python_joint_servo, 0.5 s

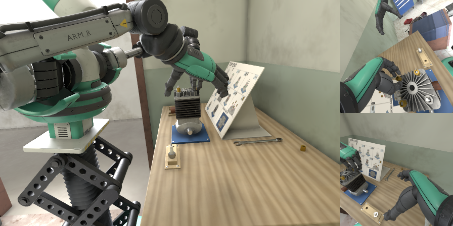R joints 88 92 -65 128 108 -53 39, 420 -206 251, -8 57 -82, 99 15 0, 96, tips 15 -17 120, 21 111 121, 4 111 122, -13 112 119, -28 109 99. L joints 114 50 -95 108 117 -61 -25, 451 64 211, 0 1 -100, -20 98 1, 20, tips 15 -29 124, 24 -64 125, 6 -64 125, -10 -40 66, -22 -39 59. Torso joints 249. Base. Camera 374 -680 347, -4 95 -30, 100 1 -9
right.servo_j([1.537, 1.609, -1.143, 2.238, 1.887, -0.930, 0.680])
right.gripper.move(0.096)
right.move_thumb(0.015, -0.017, 0.120)
right.move_index(0.021, 0.111, 0.121)
right.move_middle(0.004, 0.111, 0.122)
right.move_ring(-0.013, 0.112, 0.119)
right.move_little(-0.028, 0.109, 0.099)
left.servo_j([1.985, 0.877, -1.660, 1.876, 2.045, -1.057, -0.431])
left.gripper.move(0.020)
left.move_thumb(0.015, -0.029, 0.124)
left.move_index(0.024, -0.064, 0.125)
left.move_middle(0.006, -0.064, 0.125)
left.move_ring(-0.010, -0.040, 0.066)
left.move_little(-0.022, -0.039, 0.059)
torso.move(0.249)
base.move(0.000, 0.000, 0.000)

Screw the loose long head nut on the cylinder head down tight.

right.servo_j([1.537, 1.608, -1.143, 2.237, 1.885, -0.930, 0.681])
right.move_middle(0.004, 0.111, 0.123)
right.move_little(-0.028, 0.110, 0.099)
left.servo_j([2.277, 0.830, -1.890, 2.157, 1.431, -1.079, 1.009])
left.move_thumb(0.016, -0.029, 0.124)
left.move_index(0.024, -0.065, 0.125)
left.move_little(-0.021, -0.039, 0.059)
